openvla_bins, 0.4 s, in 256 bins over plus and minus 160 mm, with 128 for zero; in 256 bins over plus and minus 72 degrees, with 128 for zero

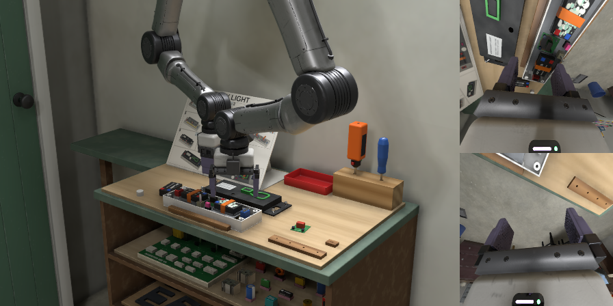R 12 92 1527, 1 95 33, 100 1 -7, 94. L -41 37 1724, 2 94 33, -49 29 -82, 60. Base. Camera 737, -1 -95 -33

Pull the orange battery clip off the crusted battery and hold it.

129 128 135 128 121 126 159 126 129 127 123 122 125 54 128 128 128
